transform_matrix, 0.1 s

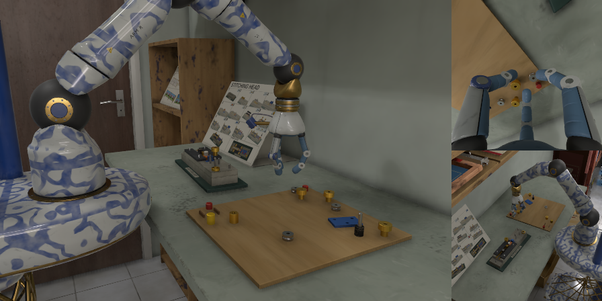R 571 -40 81, -1 0 -100, 93 37 0, 37, tips 0 -26 147, 23 13 146, -23 13 146. Base. Camera 39 -784 351, 42 87 -24, 90 -44 -1
matrix: -0.366 0.930 -0.005 0.571 0.930 0.366 0.002 -0.040 0.004 -0.004 -1.000 0.081; gripper: 0.037; thumb: 0.000 -0.026 0.147; index: 0.023 0.013 0.146; middle: -0.023 0.013 0.146
base: 0.000 0.000 0.000

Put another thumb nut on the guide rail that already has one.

matrix: -0.479 0.878 -0.006 0.582 0.878 0.479 0.001 -0.077 0.004 -0.005 -1.000 0.073; thumb: 0.000 -0.027 0.147; middle: -0.022 0.013 0.146
